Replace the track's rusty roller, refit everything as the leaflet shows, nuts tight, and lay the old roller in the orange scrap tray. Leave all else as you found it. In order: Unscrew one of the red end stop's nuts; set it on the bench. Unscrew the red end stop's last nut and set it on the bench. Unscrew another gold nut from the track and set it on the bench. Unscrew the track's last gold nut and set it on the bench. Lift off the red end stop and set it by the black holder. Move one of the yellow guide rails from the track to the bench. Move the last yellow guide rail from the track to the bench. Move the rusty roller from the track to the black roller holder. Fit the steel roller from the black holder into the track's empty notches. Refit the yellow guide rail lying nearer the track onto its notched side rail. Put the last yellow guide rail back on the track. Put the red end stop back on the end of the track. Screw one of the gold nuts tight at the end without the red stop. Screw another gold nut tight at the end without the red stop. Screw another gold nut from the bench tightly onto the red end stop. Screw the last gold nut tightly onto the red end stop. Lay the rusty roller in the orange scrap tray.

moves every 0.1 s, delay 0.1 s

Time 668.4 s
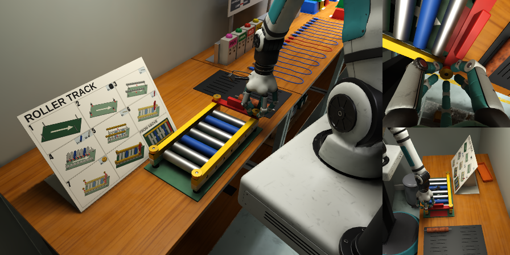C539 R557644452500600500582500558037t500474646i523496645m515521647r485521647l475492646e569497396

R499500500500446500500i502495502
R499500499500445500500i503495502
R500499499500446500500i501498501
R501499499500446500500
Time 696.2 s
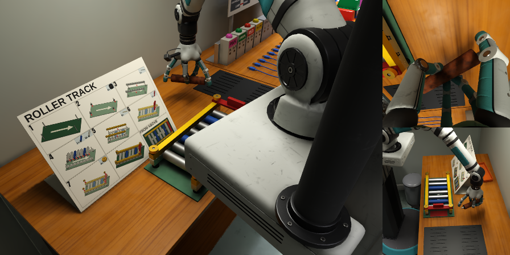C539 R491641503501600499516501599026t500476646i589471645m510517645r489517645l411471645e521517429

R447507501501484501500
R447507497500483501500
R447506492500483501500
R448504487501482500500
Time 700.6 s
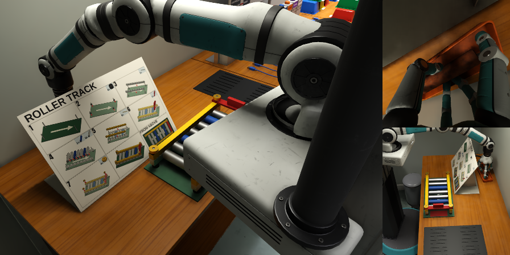C539 R399660443500600500413500549026t500476646i589471645m510517645r489517645l411471645e477547399

hold
R501500500
R501498500
hold
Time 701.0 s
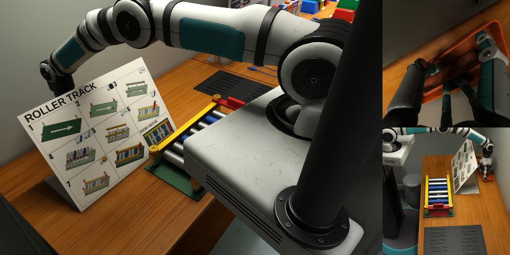C539 R399661443500600500413500549026t500476646i589471645m510517645r489517645l411471645e477549399

Rt500530480m502478490r497479491
Rt500511495m499494498r500494498
Rt500499500m501500500r499500500
Rm501500500r499500500
Rr499500500
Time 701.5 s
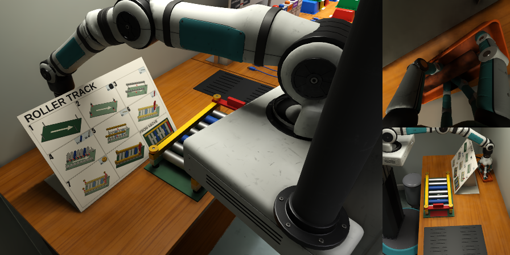C539 R399661443500600500413500549029t500474647i589471645m510518646r489518645l411471645e477548399

hold
R502497500i502499499m501499499l498500499
R502492500r499499499
R502484500t500502499
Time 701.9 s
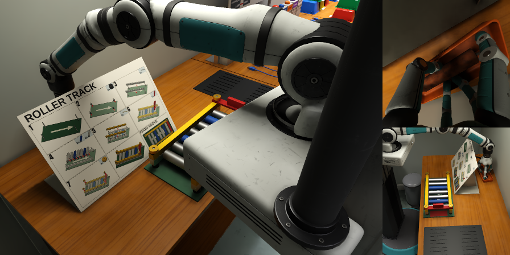C539 R399661443500600500413500549031t500474647i589471645m511518646r489519646l410471644e477547399

R503471501
R506462504500501500500t500498500i508498496m503504501r498503501l493497496
R517467518500505500500t500493500i512496493m506507501r495506501l486495492
R530480531500509500500t500491501i513496492m507508502r494508502l485495490
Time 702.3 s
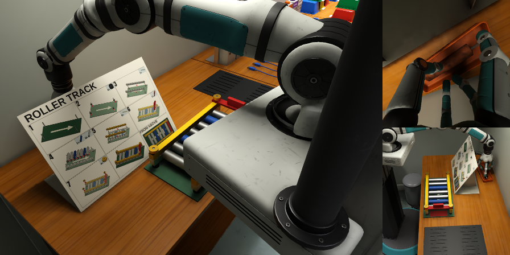C539 R400648445500600500414500550032t500474646i594469643m513519645r487519645l406470642e479536400

R537492540500511500500t500494501i512496491m505506501r495507501l488496492
R538498542500511500500i510497493l491497492
R538501542500511500500i507498494m502502500r498502500l493498495
R538500542500511500500i505498496
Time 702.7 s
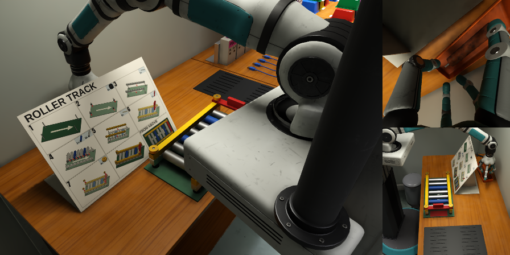C539 R415646462500600500423500563049t500467647i608465633m518526647r482526646l391465632e486531409

R539500542500511499500i503499497l497499498
R539501542500511499500i503499498
R538501542500512500500
R538500542501512500500
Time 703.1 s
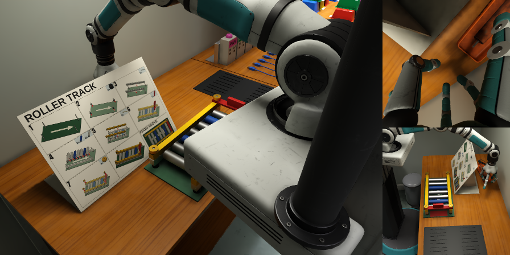C539 R431647480500600500434500575050t500467647i613463629m519527647r481526646l387464629e494534418

R539500541501511500500
R540498540500510500500
R542493537500510500500
R544488533500509500500
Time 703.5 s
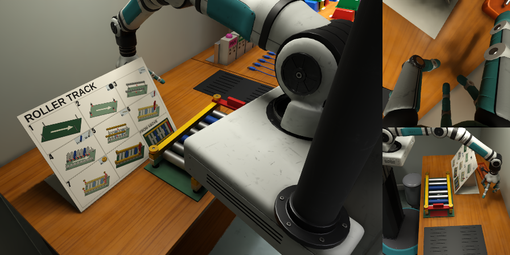C539 R447646498500600499447500585050t500467647i613463629m519527647r481526646l388464630e503537426

R545480527501507500500
R546474521501505500500
R545468514500503500500
R544465508
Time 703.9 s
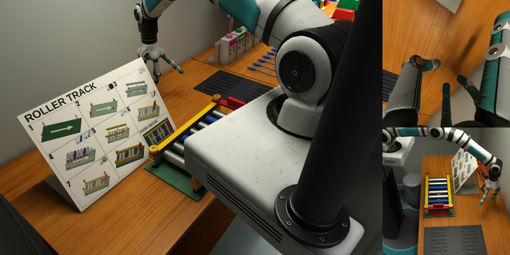C539 R466638509499600500456500590050t500467647i613463629m519527647r481526646l388464630e513527430

R540465504
R536468502
R526477501
R516485501
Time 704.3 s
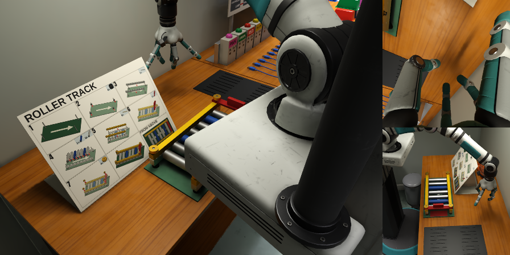C539 R482624511499600500456500590050t500467647i613463629m519527647r481526646l388464630e521515428

R507493500
hold
hold
R501499499
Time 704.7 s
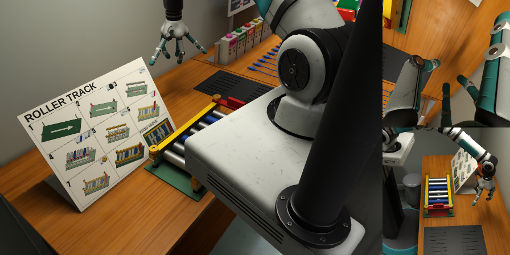C539 R485622512500600500456500590050t500467647i613463629m519527647r481526646l388464630e522514428

hold
hold
R500499499
hold
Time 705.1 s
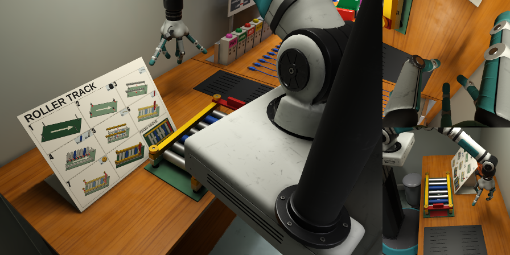C539 R485622512500600500456500590050t500467647i613463629m519527647r481526646l388464630e522514428

hold
hold
hold
hold
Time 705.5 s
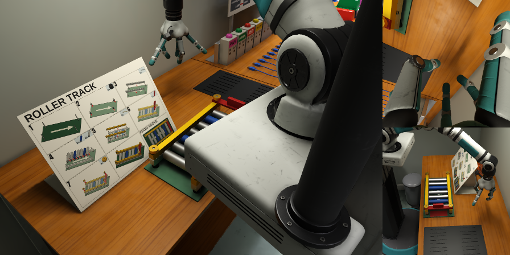C539 R485622512500600500456500590050t500467647i613463629m519527647r481526646l388464630e522514428

done
